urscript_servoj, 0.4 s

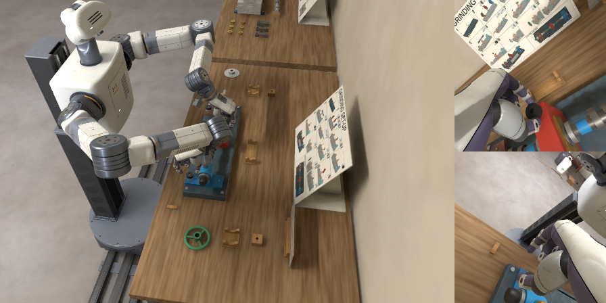R joints 119 45 -122 92 -46 108 42, 447 -280 182, 0 0 -100, -100 1 0, 22, tips 15 21 124, 15 72 125, 6 44 74, -10 40 66, -21 39 60. L joints 96 22 -91 109 59 -88 88, 534 -1 154, 0 0 -100, -100 0 0, 11, tips 13 -28 124, 16 -63 125, 6 -44 69, -10 -42 62, -21 -41 56. Torso joints 636. Base. Camera 691 -1043 1145, -10 67 -74, 99 14 0
servoj([2.0774, 0.7805, -2.1304, 1.6065, -0.7983, 1.8818, 0.7280]) # right
rq_move(197) # right
set_thumb([0.015, 0.021, 0.124]) # right
set_index([0.015, 0.072, 0.125]) # right
set_middle([0.006, 0.044, 0.074]) # right
set_ring([-0.010, 0.040, 0.066]) # right
set_little([-0.021, 0.039, 0.060]) # right
servoj([1.6749, 0.3810, -1.5850, 1.8945, 1.0259, -1.5293, 1.5316]) # left
rq_move(226) # left
set_thumb([0.013, -0.028, 0.124]) # left
set_index([0.016, -0.063, 0.125]) # left
set_middle([0.006, -0.044, 0.069]) # left
set_ring([-0.010, -0.042, 0.062]) # left
set_little([-0.021, -0.041, 0.056]) # left
set_torso([0.636])
set_base([0.000, 0.000, 0.0000])

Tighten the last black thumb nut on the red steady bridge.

rq_move(198) # right
set_thumb([0.014, 0.021, 0.124]) # right
set_ring([-0.010, 0.040, 0.065]) # right
set_little([-0.021, 0.039, 0.059]) # right
servoj([1.6744, 0.3822, -1.5853, 1.8943, 1.0258, -1.5286, 1.5302]) # left
rq_move(255) # left
set_thumb([0.011, -0.047, 0.120]) # left
set_index([0.021, -0.045, 0.119]) # left
set_middle([0.006, -0.044, 0.068]) # left
set_little([-0.022, -0.041, 0.056]) # left
set_base([0.000, 0.000, 0.0001])
